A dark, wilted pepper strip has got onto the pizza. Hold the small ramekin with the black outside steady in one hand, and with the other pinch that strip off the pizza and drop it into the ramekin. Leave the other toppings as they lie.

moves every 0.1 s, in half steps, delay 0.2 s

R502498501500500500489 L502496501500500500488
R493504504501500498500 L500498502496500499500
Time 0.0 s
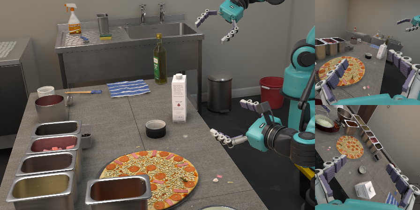C525 R546584589429550450430462561116e690538583 L546618479444507583573458553116e635547477

R477516506502500493478 L497500505491502496476
R455530509507502486500 L492504508482502494500
R435546512509502479487 L486506510475504492488
R417558515512502474500 L485510512468504487500
R403568516513502470488 L481512513463504485486
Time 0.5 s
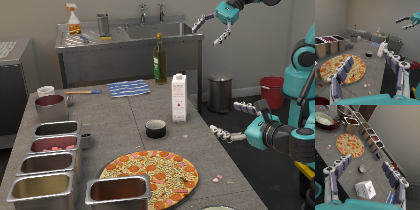C525 R540589590432556452428465560083e682532589 L544619480445515582573460556081e636545479

R397576518516502467500 L481512513459504484500
R395582518516502465488 L478512512459504484487
R397586518516504467500 L480514511457506484500
R401590517516504467489 L480516511457506484487
R405594516517504469500 L481518513457506484500
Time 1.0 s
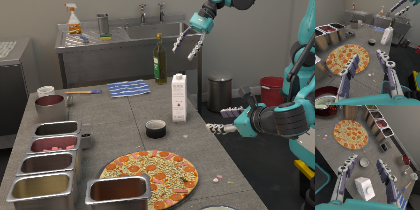C525 R518606593447575459422477558061e649524600 L540623483452544576571469563055e639539487

R411598514517502469489 L479518514459504486487
R417604513515502469500 L478520512459504486500
R422608511513502472489 L476522512457504486487
R431614511514502474500 L474526513457506484500
R440618509513502476500 L475530515457506484500
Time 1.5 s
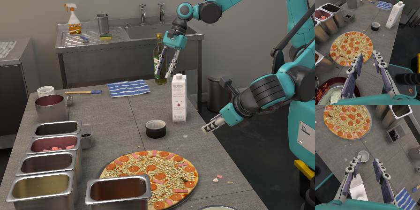C525 R496630596467590470419490557028e615530604 L534628485462573557571483568019e640536495

R451622508511502479500 L472536513459504484500
R460622506510502481500 L470540514459504486500
R470612505508502483500 L470544514462504487500
R480598503507502486500 L473544515466504490500
R488574503506502490500 L478538512475502492500
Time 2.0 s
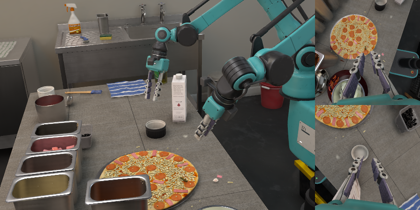C525 R487654598480595477419497558028e590544605 L528636488473589536572494569019e635537500

R492554500504500493500 L485528508482502494500
R496530501 L493516504489502497500
hold
L500500500
R504496499
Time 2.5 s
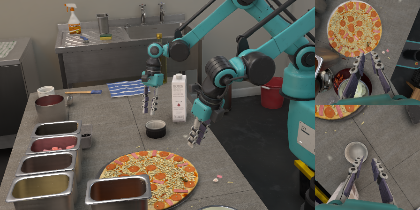C525 R484667599485597479419500558028e582552605 L524642490477594524573500568019e631540503

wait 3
L504496499
R503494497 L506496499
R503492497 L506494499
hold
hold
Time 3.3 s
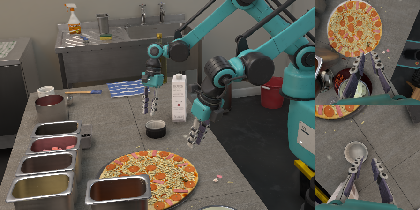C525 R485666598485597479419500558028e582551605 L524642490477594524573500568019e631540503

hold
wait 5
R501504498 L500516502
R501516496 L496540507
R498530492 L489570515500498500500
R498538490 L482590519
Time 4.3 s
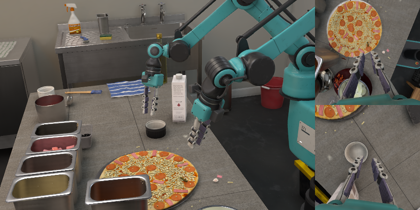C525 R485667598485597479419500558028e582552605 L524645491477594524573500568019e630540503

R497544488 L481602523
R497544488 L481606523
R498540490 L485598522
R498532492500500500488 L486586520
R500522494 L491564515500498500500
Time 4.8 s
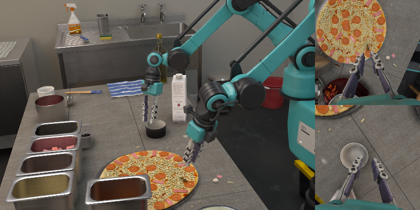C525 R483677596485597479419500558028e577557605 L520666495477594524573500569019e618550502

R501514496 L494542510
L499520502
hold
hold
R502496500500500500484
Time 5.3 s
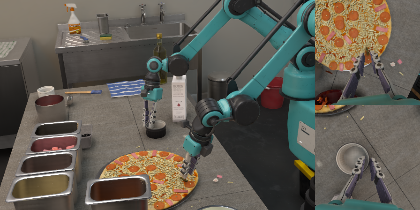C525 R483681595485597479419500558016e575560604 L518676497477594524572500569019e613556502

hold
hold
L502498500
hold
hold
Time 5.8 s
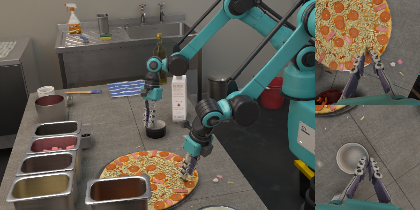C525 R483681595486597479419501558006e575560604 L518676497477594524572500569019e613556502

R502488500 L497504505500500500496
R502478500500500500500 L490510511
R504460499499500496500 L487518516500502500500
R504446499496500493500 L487520516
R504446499494500493500 L493520512
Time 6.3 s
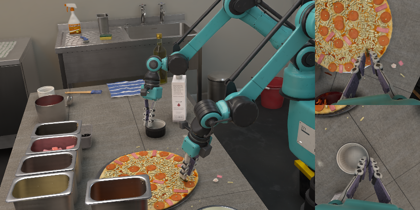C525 R483678595486597479419501558006e576559604 L516678499477595524572500569015e611557502

R502456500 L496516507
R502472500 L500512502
hold
hold
hold
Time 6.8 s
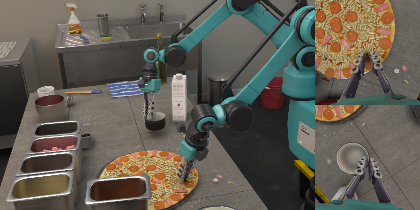C525 R483671596489597476419505558006e578556605 L515682501477594524573500569015e609560503

L502498500500500500492
hold
hold
hold
L502494500
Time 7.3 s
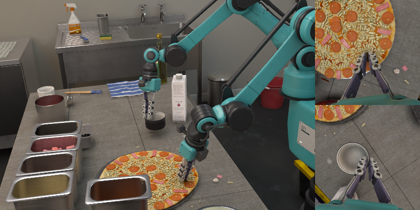C525 R483671596489597476419505558006e578556605 L515682501478595524573500569007e609560503

L502488500
L504474499
L504456499
L504446499
L501442498
L501454498
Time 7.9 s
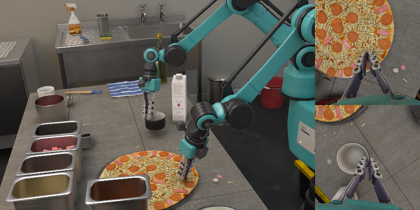C525 R483671596489597476419505558006e578556605 L515678501478595524573500569007e611557503

L501470498
hold
hold
hold
L499492519502500501500
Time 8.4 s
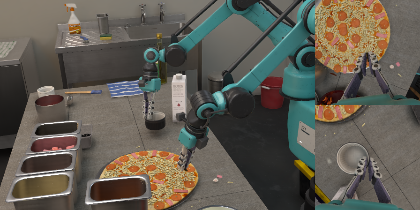C525 R483671596489597476419505558006e578556605 L515671501478595524573500569007e614554504

L496488540503500505500
L489480569504500507500
L485476588506500509500
L480470608509500512500
L478468623510500514500
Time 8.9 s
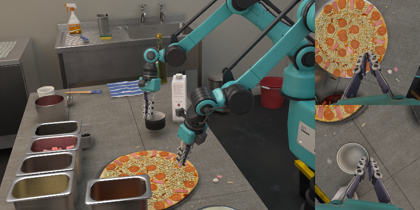C525 R483671596489597477419505558006e578556605 L513668512474593526572501569007e614553507

L476466632510500516500
L477466636510500516500
L475466636512500515500
L475466636512500515500
L475468636512500515500
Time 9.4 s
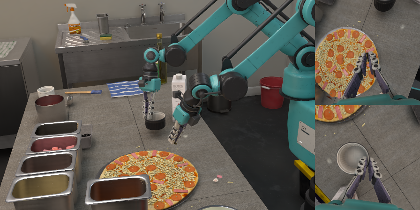C525 R483671596489597476419505558006e578556605 L507662541464588533572504569007e616550517

L477470636513500517500
L475474636513500517500
L475480636513500519500
L471494629513500517500
L468510619512500515500
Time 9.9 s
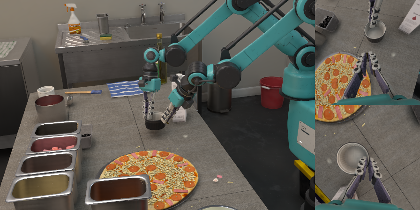C525 R483671596489597477419505558006e578556605 L501657567455581539572506570007e616551528

L470528592509500510500
L473540563506500507500
R504494499500500498500 L480540534
R503494497 L485532516
L493518506
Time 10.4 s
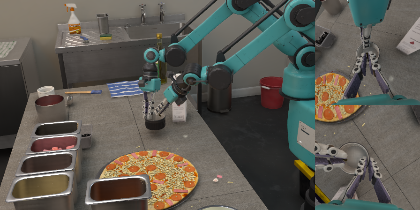C525 R483671596489597476419505558006e578556605 L495663586450575543571507570007e610559536

L499506502500500502513
hold
L504496499500500500500
hold
hold
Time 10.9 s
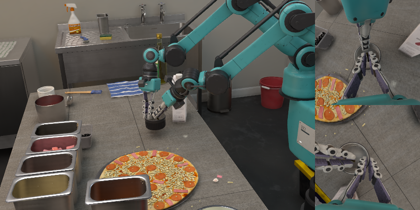C525 R483671595490597476419506558006e578556605 L494666587449574543571508570021e609562537

hold
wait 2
R502504500 L507482494
R502512500 L514468488
R502522500 L525448477
R504526499 L537436466
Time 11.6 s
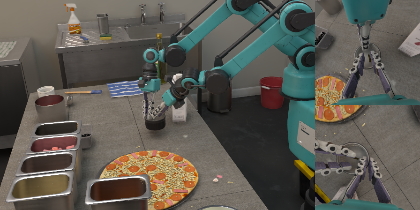C525 R483672595490597476419506558006e578557605 L494664586449575543571507570020e610560536

R504528499 L549428450
R504526499 L559428438
R502522500 L559438433
R502516500 L555450439
R502510500 L543464450
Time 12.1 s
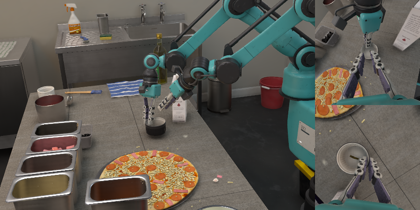C525 R483679595490597476419506558006e575560605 L504651576449575543571507570020e621547530

R502506500500500500522 L532472465
L519482479
hold
hold
R502494500
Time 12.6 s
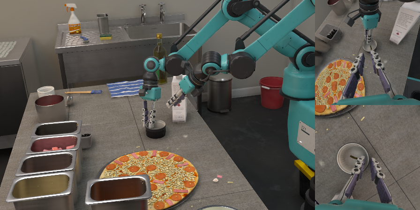C525 R483681595490597476419506558028e574561605 L510645569449575543571507570020e627541527

R504482499
R504462501
R505432505
R506408509
R510390514
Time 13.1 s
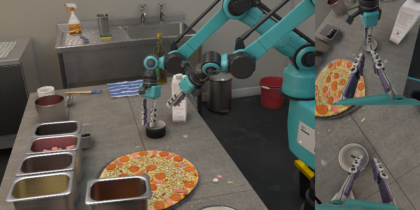C525 R483674596490597476419506558028e576559605 L510646569449575543571507570020e627541527

R513386517
R511400518
R510422516
R507452511
hold
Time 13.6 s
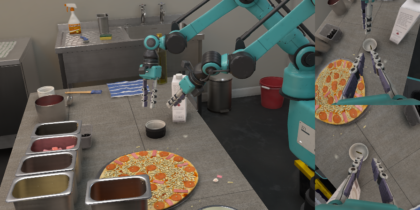C525 R485654600490597476419506558028e585548606 L510645569449575543571507570020e627541527

hold
hold
hold
hold
hold
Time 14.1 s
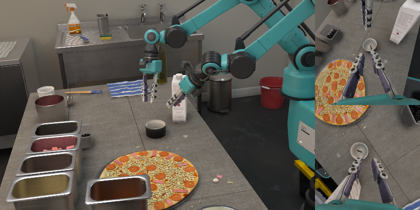C525 R485653600490597476419506558028e586547606 L510646569449575543571507570020e627541527

hold
hold
hold
hold
hold
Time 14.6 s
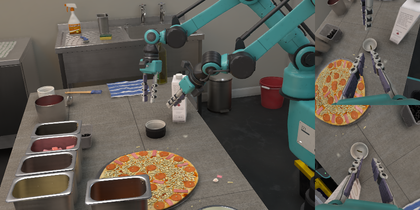C525 R485653600490597476419506558028e586547606 L510646569449575543571507570020e627541527

done
